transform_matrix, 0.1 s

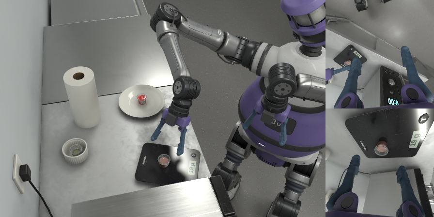R 546 -289 118, 50 -3 -86, 6 100 0, 93. L 445 -10 259, 0 0 -100, 0 100 0, 100. Camera 1167 77 1050, -59 -36 -72, -53 85 0
right matrix: -0.862 0.060 0.503 0.546 0.054 0.998 -0.026 -0.289 -0.504 0.005 -0.864 0.118; gripper: 0.093
left matrix: -1.000 0.000 -0.001 0.445 0.000 1.000 0.000 -0.010 0.001 0.000 -1.000 0.259; gripper: 0.100

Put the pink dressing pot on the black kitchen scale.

right matrix: -0.863 0.060 0.501 0.513 0.053 0.998 -0.028 -0.287 -0.502 0.003 -0.865 0.156; gripper: 0.100
left matrix: -1.000 0.000 0.000 0.445 0.000 1.000 0.000 -0.010 0.000 0.000 -1.000 0.259
